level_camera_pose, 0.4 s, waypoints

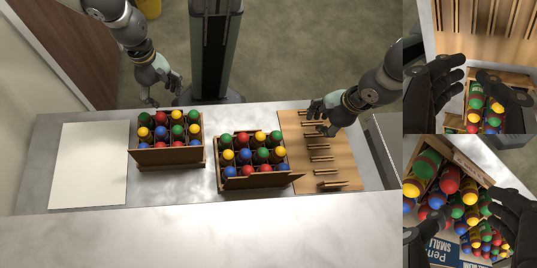R -101 579 368, 19 98 -8, 66 -6 75, 48, tips 0 -34 145, 23 31 147, 0 32 147, -23 32 146. L 348 598 296, -1 99 16, 5 16 -99, 15, tips 0 17 145, 23 -15 146, 0 -15 146, -23 -15 146. Base. Camera 769, 1 92 39, 100 -1 0
R475645342519598492566494575048t500500500i500500500m500500500r500500500 L587649324499599516505516401015t500500500i500500500m500500500r500500500 B500500500

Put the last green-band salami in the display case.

R452637348518598492566494575048 L587649324499599515505516401015
